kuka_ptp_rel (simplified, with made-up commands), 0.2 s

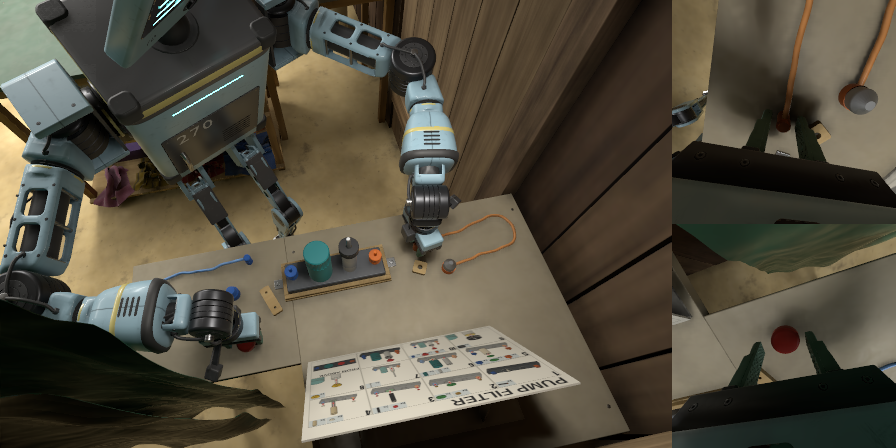R joints 101 46 -87 98 79 -84 86, 518 -247 49, 1 -1 -100, -55 -84 0, 58. L joints 109 29 -102 71 -91 75 -68, 600 215 20, 0 2 -100, 93 -36 -1, 33. Torso joints 420. Base. Camera 813 -169 889, -40 27 -87, 65 76 -6

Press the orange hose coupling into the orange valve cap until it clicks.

L: PTP_REL {A1 -0.07, A2 -0.01, A3 -0.03, A4 0.02, A5 -0.05, A6 -0.07, A7 0.05}
